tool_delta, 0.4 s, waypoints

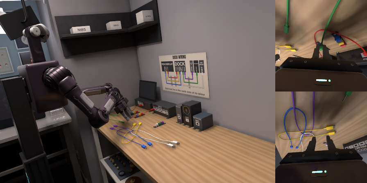R -139 479 1302, 48 85 -21, 39 0 92, 36. L -142 501 1517, 50 85 -15, 29 0 96, 11. Base. Camera 554, -3 22 98, 99 15 0

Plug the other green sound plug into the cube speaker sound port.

R534527484500500500500 L493536490483500471489 B500500500
